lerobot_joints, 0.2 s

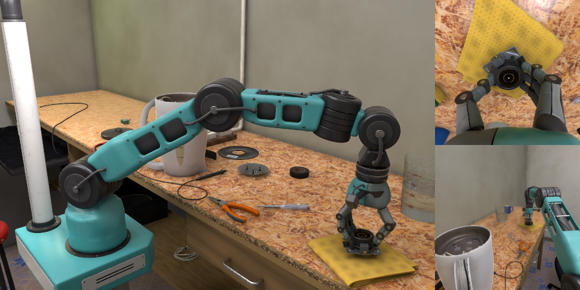R joints 58 53 49 0 78 -158, 355 -538 49, 0 0 -100, -17 99 0, 43, tips 0 -28 120, 19 29 124, 0 30 124, -19 27 123. Camera -335 -867 467, 63 71 -31, 75 -66 0
{"j1.pos": 58.0, "j2.pos": 52.5, "j3.pos": 49.4, "j4.pos": 0.4, "j5.pos": 78.1, "j6.pos": -158.1, "grip.pos": 41, "thumb_x.pos": 0.0, "thumb_y.pos": -27.5, "thumb_z.pos": 120.4, "index_x.pos": 19.3, "index_y.pos": 28.5, "index_z.pos": 123.9, "middle_x.pos": 0.0, "middle_y.pos": 30.2, "middle_z.pos": 123.6, "ring_x.pos": -19.3, "ring_y.pos": 27.0, "ring_z.pos": 123.2}

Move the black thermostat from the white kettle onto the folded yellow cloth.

{"j1.pos": 58.0, "j2.pos": 52.4, "j3.pos": 48.5, "j4.pos": 0.5, "j5.pos": 79.1, "j6.pos": -158.2, "grip.pos": 58, "thumb_x.pos": 0.0, "thumb_y.pos": -40.5, "thumb_z.pos": 121.4, "index_x.pos": 19.3, "index_y.pos": 37.5, "index_z.pos": 123.9, "middle_x.pos": 0.0, "middle_y.pos": 40.2, "middle_z.pos": 123.6, "ring_x.pos": -19.3, "ring_y.pos": 39.0, "ring_z.pos": 123.2}
